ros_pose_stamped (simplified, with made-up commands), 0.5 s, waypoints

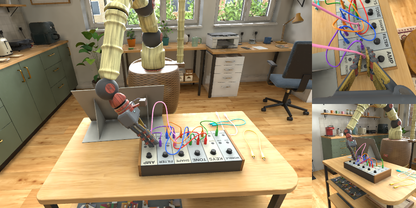R 635 -23 94, 6 55 -83, 99 -13 -1, 10. Base. Camera 1210 -8 576, -88 1 -48, 3 100 -4
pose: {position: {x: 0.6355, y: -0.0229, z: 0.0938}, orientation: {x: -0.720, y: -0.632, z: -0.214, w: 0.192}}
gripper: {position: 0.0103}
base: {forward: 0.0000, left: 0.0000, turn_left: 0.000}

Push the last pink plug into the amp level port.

pose: {position: {x: 0.6339, y: -0.0182, z: 0.0803}, orientation: {x: -0.726, y: -0.637, z: -0.192, w: 0.176}}
gripper: {position: 0.0009}
base: {forward: 0.0001, left: 0.0001, turn_left: 0.000}
